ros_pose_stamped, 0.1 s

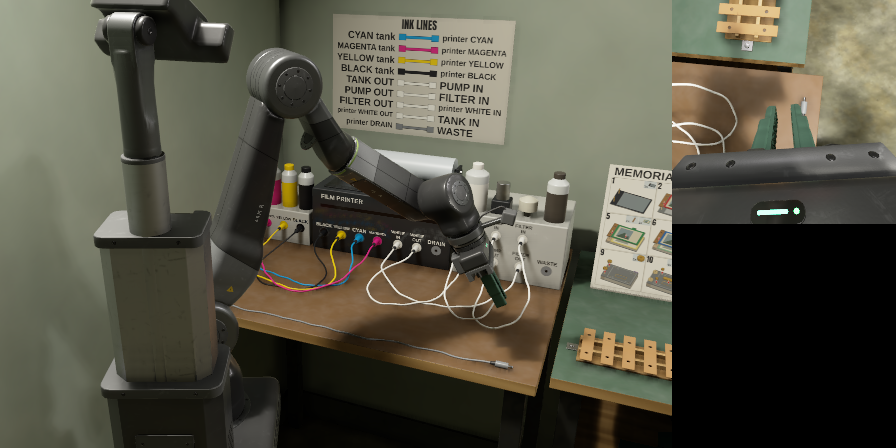R 168 -550 133, -11 -49 -87, -97 23 0, 16. Camera -968 -224 737, 93 -1 -37, -1 -100 0
pose: {position: {x: 0.1680, y: -0.5503, z: 0.1328}, orientation: {x: 0.598, y: -0.759, z: 0.161, w: 0.201}}
gripper: {position: 0.0156}

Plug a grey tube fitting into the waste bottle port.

pose: {position: {x: 0.1447, y: -0.5500, z: 0.0860}, orientation: {x: 0.548, y: -0.795, z: 0.148, w: 0.215}}
